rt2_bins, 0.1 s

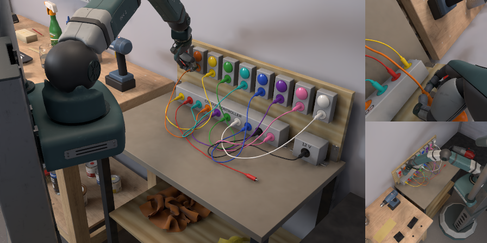R 574 473 1015, 54 -27 -80, -17 89 -42, 0, tips 22 36 104, 19 57 108, 6 45 63. Base. Camera -62 -851 1656, 35 79 -51, 91 -41 -1

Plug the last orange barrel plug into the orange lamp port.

0 128 128 128 128 128 128 255 128 128 128 128 128 128 128 128 128 128 128 128
